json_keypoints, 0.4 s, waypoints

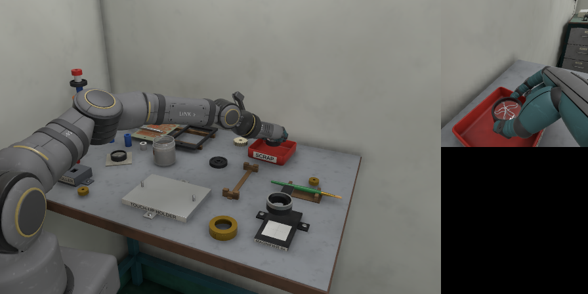R 690 -323 55, 73 -4 -68, -6 -100 0, 26, tips 13 12 105, 12 63 106, 5 38 52. Base. Camera -274 -381 505, 87 19 -45, 22 -98 1
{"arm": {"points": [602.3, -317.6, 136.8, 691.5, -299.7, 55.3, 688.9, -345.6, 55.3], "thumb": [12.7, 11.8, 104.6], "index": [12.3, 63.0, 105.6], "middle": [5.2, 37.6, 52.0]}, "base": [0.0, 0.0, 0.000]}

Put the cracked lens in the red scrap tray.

{"arm": {"points": [608.7, -317.1, 100.9, 697.5, -306.7, 19.4, 695.7, -337.5, 19.4], "thumb": [13.2, 24.7, 102.5], "index": [14.1, 50.0, 102.8], "middle": [5.2, 37.7, 52.4]}, "base": [0.1, -0.1, 0.000]}
